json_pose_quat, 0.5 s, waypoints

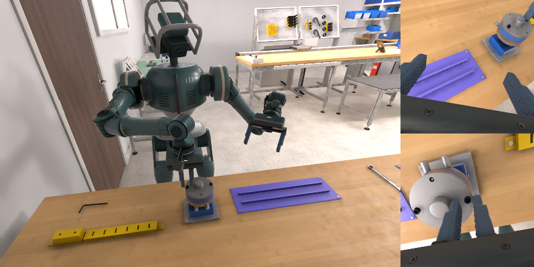R 525 3 139, 0 0 -100, -1 -100 0, 17. L 431 294 193, 64 -50 -58, -62 -79 -1, 110. Base. Camera 1036 -2 604, -87 10 -48, 13 99 -4
{"right": {"position": [0.525, 0.003, 0.139], "rotation": [0.001, -1.000, 0.004, -0.002], "gripper": 0.017}, "left": {"position": [0.431, 0.294, 0.193], "rotation": [0.148, 0.838, -0.292, 0.436], "gripper": 0.110}, "base": [0.000, 0.000, 0.000]}

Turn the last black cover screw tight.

{"right": {"position": [0.513, -0.023, 0.168], "rotation": [0.066, -0.987, -0.127, -0.070], "gripper": 0.070}}
